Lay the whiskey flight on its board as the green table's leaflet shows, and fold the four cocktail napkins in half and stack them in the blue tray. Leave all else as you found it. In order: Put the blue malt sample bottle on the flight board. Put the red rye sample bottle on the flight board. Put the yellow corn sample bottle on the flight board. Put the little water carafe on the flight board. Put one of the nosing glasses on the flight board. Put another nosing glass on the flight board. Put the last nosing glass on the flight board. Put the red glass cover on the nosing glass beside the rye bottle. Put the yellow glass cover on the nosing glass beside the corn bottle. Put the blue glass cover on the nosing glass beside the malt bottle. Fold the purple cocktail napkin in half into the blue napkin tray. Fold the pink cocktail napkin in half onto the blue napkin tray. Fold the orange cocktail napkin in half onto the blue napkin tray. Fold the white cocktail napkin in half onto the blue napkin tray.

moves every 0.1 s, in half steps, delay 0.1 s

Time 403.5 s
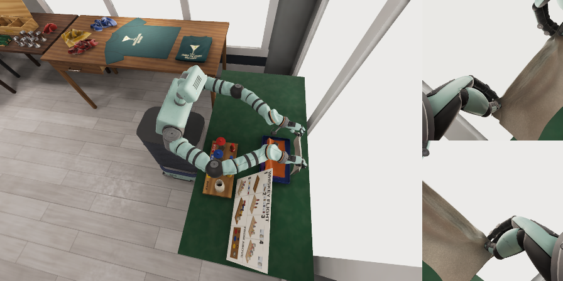C561 R609744345552584484580445475000t515537602i518549604m503549604e495719336 L618744393553583483421555525000t514463603i518452605m504455604e532726466

R512510498499500497500 L501514503498500499500
R510512498498500495500 L498516504499500497500
R506514500 L496516505
R504516502 L494516504
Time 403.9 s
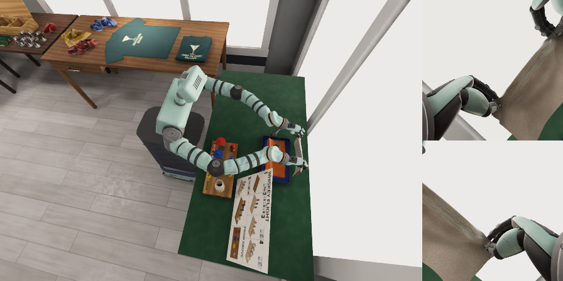C561 R612747345554582483579443476000t515537602i518549604m503549604e497722338 L619748392554583483421556525000t514463603i518452605m504455604e532729466

R499516502 L491516507
R493518501 L486516507e500508504
R490518502 L484514506e501506507
R488514503 L482510507499500502500
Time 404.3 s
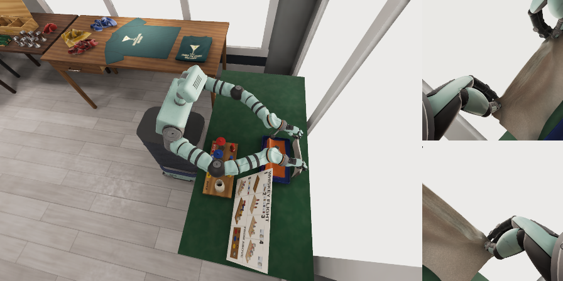C561 R612751345554582483578443476000t515537602i518549604m503549604e497724338 L618752393554583483421556525000t514463603i518452605m504455604e532730467

R482514506 L481512509
R481510505 L479510509
R479508504501500503500 L479508509
R478508506 L479508509
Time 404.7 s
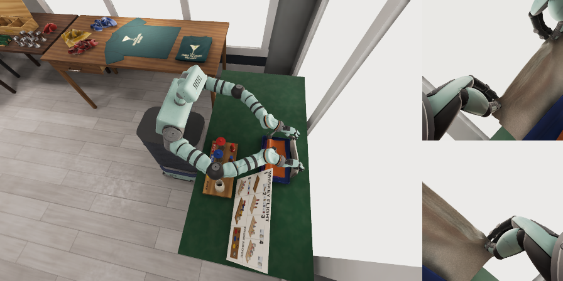C561 R608755345554583483579444476000t515537602i518549604m503549604e495726334 L614755394553583483421556525000t515463603i518452605m504455604e534733473

R478508506 L480510507501500503500
R478508506501500503500 L480510507
R478508506e496498494 L480510507501500503500
R477508503501500503500 L480508507
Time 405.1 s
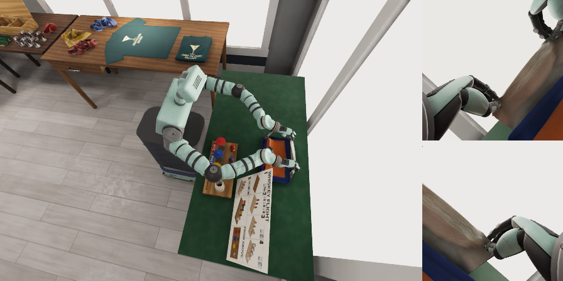C561 R604758346553583483580445475000t515537602i518549604m503549604e492726332 L610758395552584484420554525000t515463603i518452605m504455604e535735476

R478508506501500503500 L480508507501500503500
R478508506500500504500 L480508507500500504500
R476508505 L480508507500500504500
R478508506501500503500 L479508509
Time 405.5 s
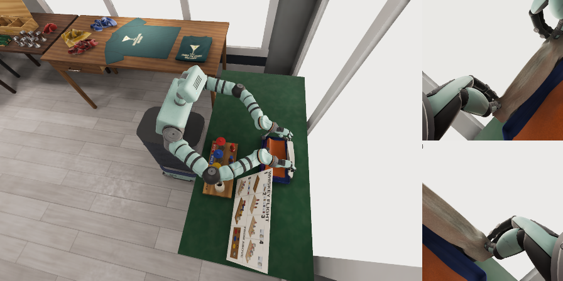C561 R599761347551585484581447475000t515537602i518549604m503549604e490726329 L606761395550585484419552525000t515463603i518452605m504455604e535737478

R479508504501500503500 L480508507501500503500
R478506506500500504500 L480508507e499502502
R478506506 L480508507501500503500
R478506506501500503500 L479508509501500503500
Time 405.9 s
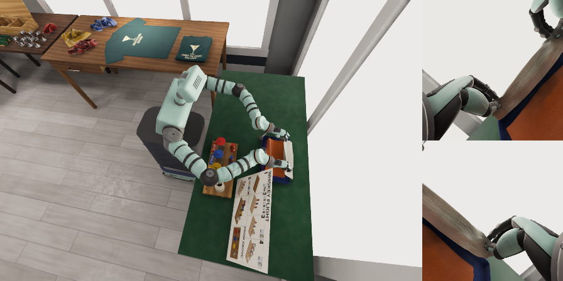C561 R595763348549586484582449475000t515537602i518549604m503549604e488726327 L601763396548586485418551526000t515463603i518452605m504455604e535738480

R478508506503500503500 L480508507500500504500
R478506506500500504500 L480506507
R478506506500500504500 L480506507501500503500
R478506506 L480506507501500503500
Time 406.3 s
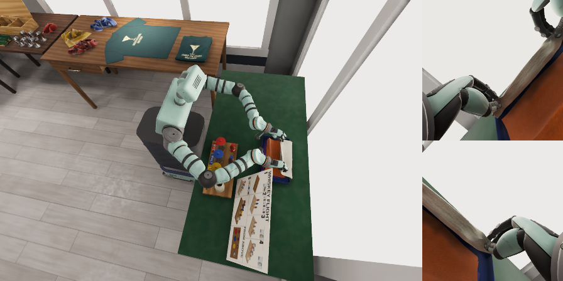C561 R590766349546587485584451474000t515537602i518549604m503549604e485726325 L597766397546587485417549526000t515463603i518452605m504455604e535740482

R476504505501502503500 L478504506501500503500
R476504505 L477504508501500503500
R478502506501500503500 L477502508501500503500
R477500508 L477502508
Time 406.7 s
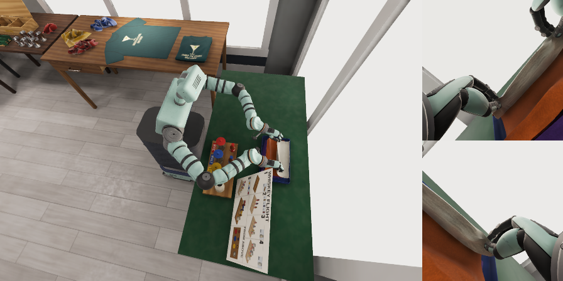C561 R585768350545588486584453473000t515537602i518549604m503549604e483727323 L593768398545588486416547527000t515463603i518452605m504455604e535742484

R475500507501500503500 L477502508501500503500
R476500505 L478500506e501500503
R476500505501500503500 L478500506e501498503
R475500507 L477500508501498503500
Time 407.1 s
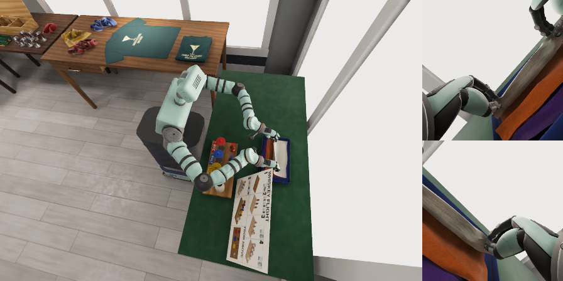C561 R580769351543589487585455473000t515537602i518549604m503549604e480726321 L588769399544589486415546527000t515463603i518452605m504455604e536742486

R478500506499500502500 L480500507
R481500505499500502500 L482500506
R488498503501500503500 L487500505
R492498503e504494502 L491498505499500502500
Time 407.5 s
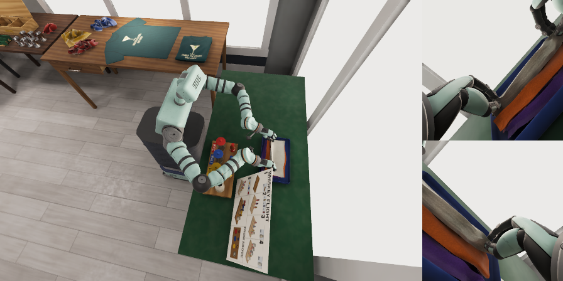C561 R577769352542590487586456473000t515537602i518549604m503549604e478726320 L584769400543589487415545526000t515463603i518452605m504455604e536743486

hold
hold
R497494501
hold
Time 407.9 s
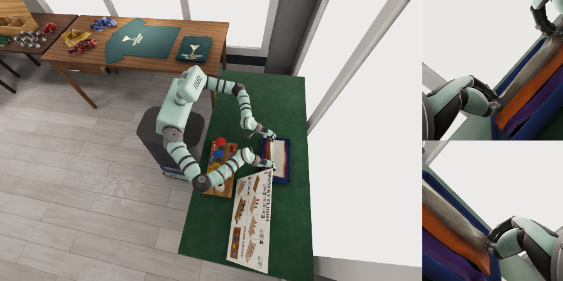C561 R576769352542590487586456473000t515537602i518549604m503549604e478725319 L584769400542590487414544526000t515463603i518452605m504455604e536744487

hold
R497496503 L497498503
R495496502499500502500 L494498504
R493496501 L492498503500502500500
R492496503499500502500 L490496504
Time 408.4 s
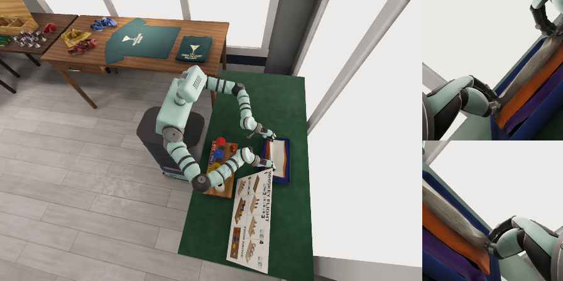C561 R576769352541590487586457473000t515537602i518549604m503549604e478725319 L583770400542590487414544526000t515463603i518452605m504455604e536744487

L490496504
R495498502 L492496503
L497498503502500501500
hold
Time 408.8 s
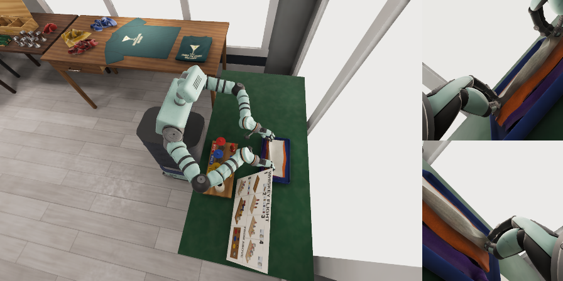C561 R575769352540590487586457473000t515537602i518549604m503549604e478725319 L582770400542590486414544527000t515463603i518452605m504455604e536744487

hold
Lt500489495
Rt499503499i499496499m500499500 Lt499494497i499507497m500500499
Rt499494501i499502500m500503500 Lt499505500i500498499m499494500
Rt498487503i500506501m500506501 Lt498513501i500493500m499490501
Rt498486503i500507501m500506501 Lt498514502i500492501m500490502
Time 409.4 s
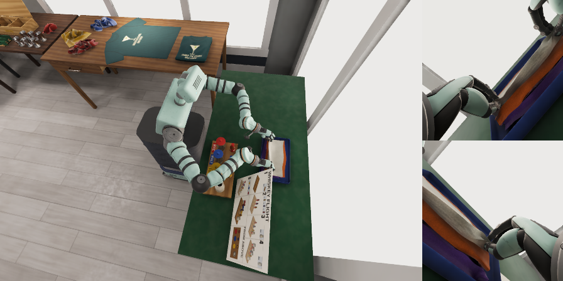C561 R575770352540590487586457473007t514532603i518550604m503552604e478725319 L582770400542590487414544527005t514468603i518451605m503450604e536744487

Rt499491502 Li500493501m500494501
Lt500504501i500497500m500498500
Rt500499500
hold
R494494504 L495494502
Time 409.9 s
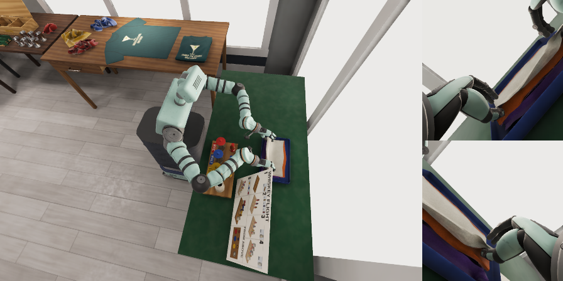C561 R575770352540590487586457473020t513523605i518556605m503555605e478725319 L582770400542590487414544527020t513477605i518444605m503444605e536744487

R492494503 L492494503
R495494502
hold
hold
hold
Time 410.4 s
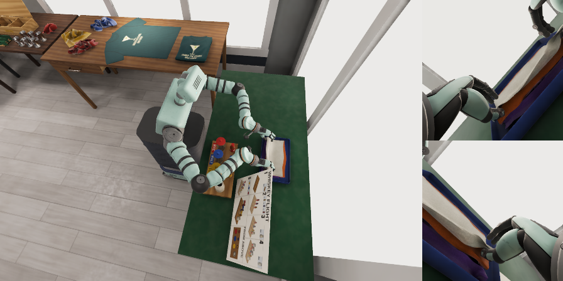C561 R574769352540590487586457473020t513523605i518556605m503555605e477724319 L581769400542590487414544527020t513477605i518444605m503444605e536744488

hold
hold
L498496499
hold
L499496502
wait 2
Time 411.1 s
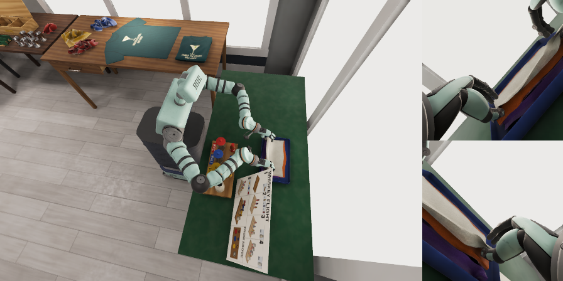C561 R574769352540590487586457473020t513523605i518556605m503555605e477724319 L582769400542590487414544528020t513477605i518444605m503444605e536744487

R497496503501500503500 L497496503
R494496504 L495496502
R492496503501500503500 L492496503501500503500
R492496503502500505500 L491496505500500504500
R490496504502500505500 L490494504500500504500
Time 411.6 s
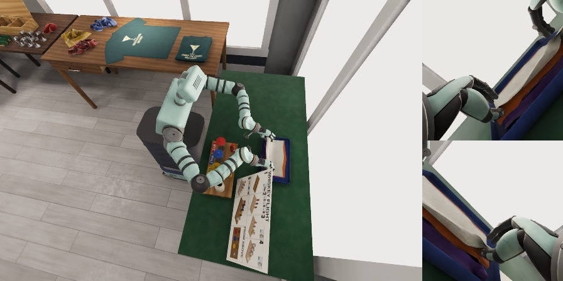C561 R573769352538592488587460473020t513523605i518556605m503555605e477724319 L581769400540591487414542528020t513477605i518444605m503444605e536744487

R490496504502500505500 L490494504502500505500
R490496504501500507500 L490496504502500505500
R489496506501500507500 L490496504500498504500
R489496506502500505500 L490494504500498504500
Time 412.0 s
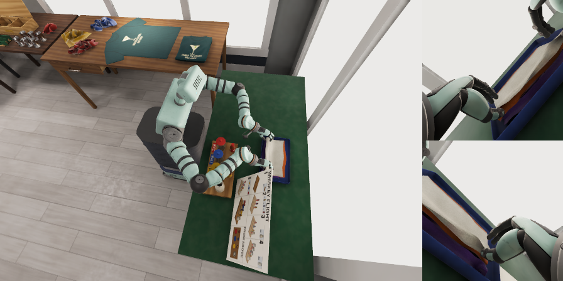C561 R571769353534593489589464472020t513523605i518556605m503555605e476722318 L579769401537592489412539528020t513477605i518444605m503444605e536744487

R490494504502500505500 L490492504502500505500e500490500
R490490504501500507500 L490490504502500505500
R490486504501500507500 L491486505501500507500
R492484503504500506500 L492484503501500507500
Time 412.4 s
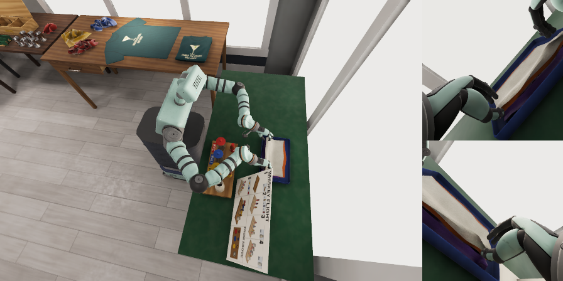C561 R568768354529595490591469472020t513523605i518556605m503555605e476720318 L577768401533594490411535528020t513477605i518444605m503444605e536742487

R495478502504500506500 L495480502501500507500
R495474502501500507500 L497474501501500507500
R497470501500500506500 L501470503503500508500
R499466502500500504500 L501468503503500508500
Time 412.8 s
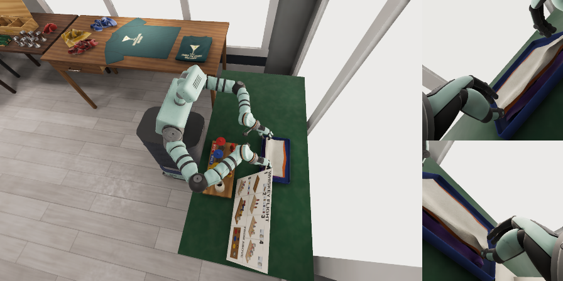C561 R567764354524597492592474471020t513523605i518556605m503555605e475718318 L576764401528596491409529528020t513477605i518444605m503444605e536739486

R499466502502500505500 L502466501501500507500
R501466503502500505500 L504468502501500507500
R501468503502500505500 L502472501501500507500
R499476502 L501476503502500505500
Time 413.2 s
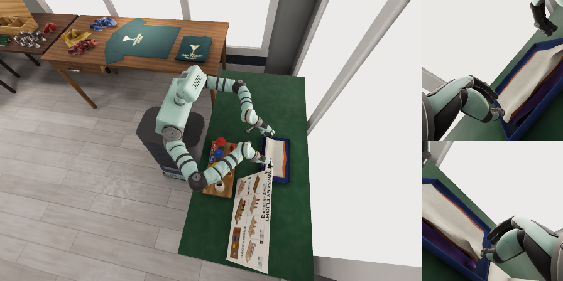C561 R568758354521598493593478471020t513523605i518556605m503555605e475715319 L577758401523597493407524529020t513477605i518444605m503444605e537736485

R499484502 L499484502
L499490502
L498494504500500500500
hold
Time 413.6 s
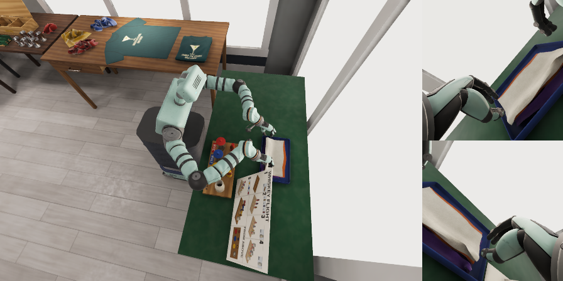C561 R568755354520598494593479471020t513523605i518556605m503556605e476714319 L577755401520598494407521529020t513477605i518444605m503444605e536733484

hold
R498496504t500501500i500499500
R500500504499500502500t500502500i500498500m500498500
R503504508t500505499
R506506511t500503500i500498500m500498500
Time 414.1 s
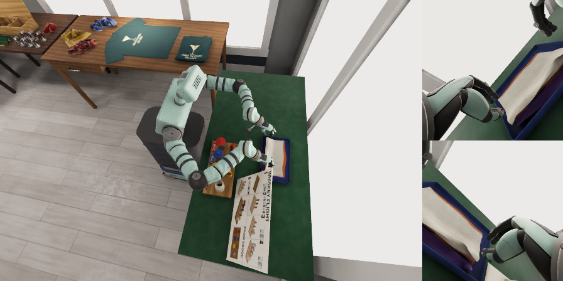C561 R568756354519598494594480471019t513524605i518555605m503555605e476714320 L577755401520598494407521529020t513477605i518444605m503444605e537733484

R506506511502500501500t500503499
R506508511t501507498i500495499m500497499
R506508511499500502500t500502500i500496500m500496500
R506508511t500502499i500498499m500499499
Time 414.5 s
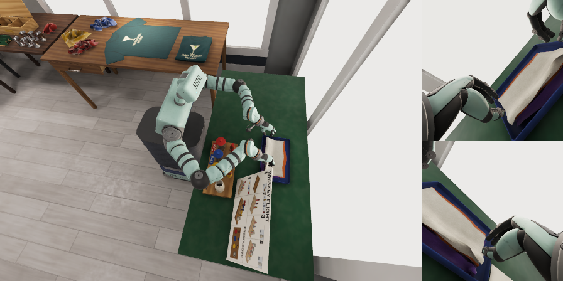C561 R570758356518598495594481471009t513530603i518551605m503552605e479715321 L577755401520598494407521529020t513477605i518444605m503444605e537733484

R507506514t499497501i500500501m500499500
R506506511502500501500t500502501i500496500m500495500
R506508511501500503500t500501501i500497501m500496501
R504510510t500504500i500494500m500495500
